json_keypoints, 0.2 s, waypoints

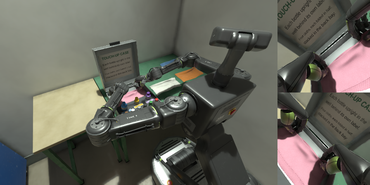R 466 173 832, 10 10 -99, 93 35 13, 2, tips 16 42 122, 20 58 124, 4 60 125, -12 56 122, -28 58 109. L 457 345 831, 14 5 -99, -99 2 -14, 0, tips 17 -43 122, 22 -58 125, 4 -57 125, -12 -54 122, -27 -56 109. Base. Camera -213 531 1497, 65 -34 -68, -47 -88 -1
{"right": {"points": [453.1, 160.0, 950.6, 455.4, 168.7, 830.4, 475.7, 176.3, 833.3], "thumb": [15.7, 42.2, 121.8], "index": [20.4, 58.1, 124.0], "middle": [4.0, 60.1, 124.7], "ring": [-12.3, 56.4, 121.9], "little": [-27.5, 58.0, 109.0]}, "left": {"points": [440.1, 339.2, 949.5, 446.9, 345.2, 829.4, 466.7, 344.9, 832.2], "thumb": [16.6, -43.0, 122.5], "index": [21.5, -58.3, 125.0], "middle": [3.9, -57.2, 124.8], "ring": [-12.2, -53.7, 121.7], "little": [-27.2, -56.1, 109.3]}, "base": [0.0, 0.0, 0.000]}

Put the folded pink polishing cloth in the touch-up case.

{"right": {"points": [457.2, 161.1, 951.7, 460.3, 170.2, 831.7, 479.0, 177.1, 834.4], "thumb": [15.7, 45.1, 120.7], "index": [21.0, 55.8, 123.3], "middle": [4.1, 60.6, 124.4], "ring": [-12.3, 56.7, 121.9], "little": [-27.4, 58.5, 109.0]}, "left": {"points": [444.7, 339.3, 950.4, 451.4, 345.4, 830.4, 471.3, 345.0, 833.1], "thumb": [15.6, -46.0, 121.5], "index": [21.1, -53.9, 123.6], "middle": [4.0, -55.0, 123.9], "ring": [-12.2, -54.6, 121.7], "little": [-28.0, -57.1, 109.4]}, "base": [0.4, -0.1, 0.000]}
